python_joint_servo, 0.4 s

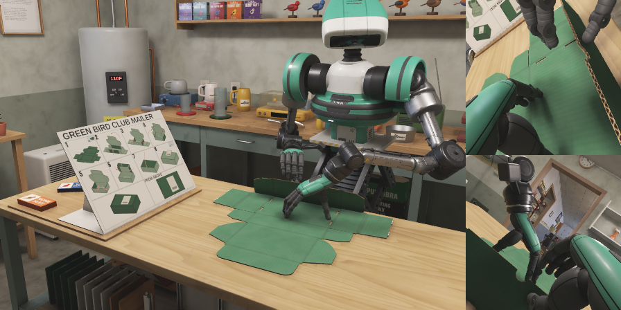R joints -10 17 -30 130 2 -28 5, 418 17 83, 56 37 -74, 62 39 68, 37, tips 16 20 125, 21 72 125, 4 72 125, -13 73 121, -28 75 109. L joints 35 37 -38 100 63 -67 -28, 491 102 15, 2 -1 -100, -45 89 -1, 96, tips 16 11 123, 21 -106 124, 2 -111 124, -13 -107 122, -28 -104 102. Torso joints 266. Base. Camera 1504 646 522, -74 -61 -28, -64 77 0
right.servo_j([-0.172, 0.296, -0.519, 2.263, 0.030, -0.488, 0.092])
right.gripper.move(0.037)
right.move_thumb(0.016, 0.020, 0.125)
right.move_index(0.021, 0.072, 0.125)
right.move_middle(0.004, 0.072, 0.125)
right.move_ring(-0.013, 0.073, 0.121)
right.move_little(-0.028, 0.075, 0.109)
left.servo_j([0.618, 0.643, -0.659, 1.750, 1.103, -1.168, -0.491])
left.gripper.move(0.096)
left.move_thumb(0.016, 0.011, 0.123)
left.move_index(0.021, -0.106, 0.124)
left.move_middle(0.002, -0.111, 0.124)
left.move_ring(-0.013, -0.107, 0.122)
left.move_little(-0.028, -0.104, 0.102)
torso.move(0.266)
base.move(0.000, 0.000, 0.000)

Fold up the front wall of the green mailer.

right.servo_j([-0.070, 0.183, -0.523, 2.187, -0.012, -0.671, 0.096])
right.gripper.move(0.026)
right.move_thumb(0.015, 0.032, 0.123)
left.servo_j([0.610, 0.640, -0.663, 1.735, 1.110, -1.162, -0.509])
left.gripper.move(0.089)
left.move_thumb(0.016, 0.010, 0.124)
left.move_middle(0.006, -0.105, 0.126)
